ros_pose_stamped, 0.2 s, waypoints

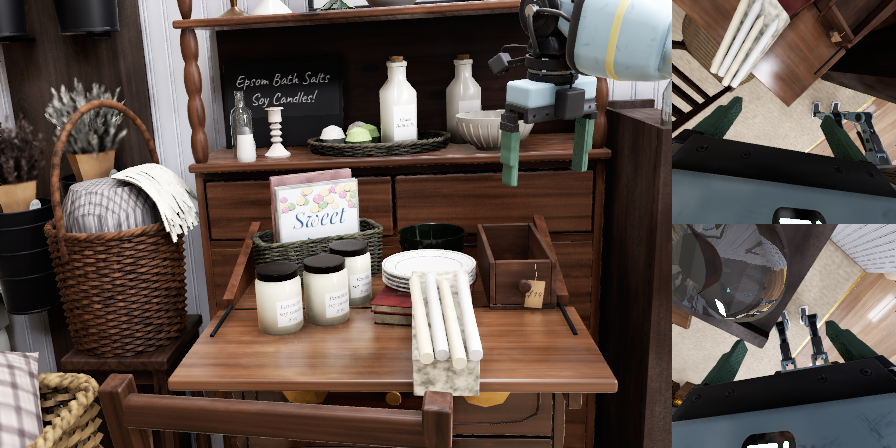R 364 31 344, 0 0 -100, 0 -100 0, 110. L 417 539 293, 11 -7 -99, -23 -97 4, 110. Camera -139 1333 470, 77 -59 -25, -62 -78 -6
right_pose: {position: {x: 0.3642, y: 0.0307, z: 0.3435}, orientation: {x: -1.000, y: 0.000, z: 0.000, w: 0.001}}
right_gripper: {position: 0.1100}
left_pose: {position: {x: 0.4172, y: 0.5391, z: 0.2926}, orientation: {x: 0.991, y: -0.115, z: 0.056, w: 0.026}}
left_gripper: {position: 0.1100}

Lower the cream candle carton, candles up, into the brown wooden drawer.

right_pose: {position: {x: 0.3643, y: 0.0308, z: 0.3435}, orientation: {x: -1.000, y: 0.000, z: 0.000, w: 0.000}}
left_pose: {position: {x: 0.4319, y: 0.5801, z: 0.2595}, orientation: {x: 0.977, y: -0.188, z: 0.093, w: 0.041}}
